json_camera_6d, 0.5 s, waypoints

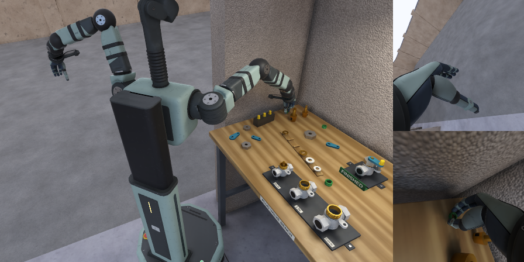R 519 -116 1474, 8 81 58, 55 -52 65, 15, tips 13 25 105, 20 53 106, 5 52 106, -8 34 55. L -684 -282 1315, 4 80 59, 70 40 -59, 81, tips 13 10 103, 18 -89 104, 3 -89 105, -11 -90 102. Base. Camera 810, -7 -81 -58
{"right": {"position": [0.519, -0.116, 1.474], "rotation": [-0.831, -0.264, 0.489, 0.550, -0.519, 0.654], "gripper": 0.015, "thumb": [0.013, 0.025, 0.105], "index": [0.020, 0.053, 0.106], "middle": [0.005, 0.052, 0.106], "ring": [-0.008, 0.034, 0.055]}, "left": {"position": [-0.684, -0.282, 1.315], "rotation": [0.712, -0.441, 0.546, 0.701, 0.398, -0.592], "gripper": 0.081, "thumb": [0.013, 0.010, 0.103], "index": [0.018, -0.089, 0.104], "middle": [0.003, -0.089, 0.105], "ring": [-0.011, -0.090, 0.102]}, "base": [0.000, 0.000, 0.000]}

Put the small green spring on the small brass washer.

{"right": {"position": [0.519, -0.133, 1.462], "rotation": [-0.831, -0.265, 0.489, 0.550, -0.519, 0.654], "gripper": 0.000, "thumb": [0.014, 0.038, 0.101], "index": [0.019, 0.047, 0.104], "middle": [0.005, 0.045, 0.102], "ring": [-0.008, 0.034, 0.051]}, "left": {"position": [-0.683, -0.282, 1.315], "rotation": [0.712, -0.440, 0.547, 0.700, 0.398, -0.593], "gripper": 0.081, "thumb": [0.013, 0.010, 0.103], "index": [0.018, -0.089, 0.104], "middle": [0.003, -0.089, 0.105], "ring": [-0.011, -0.090, 0.102]}, "base": [0.000, 0.000, 0.000]}
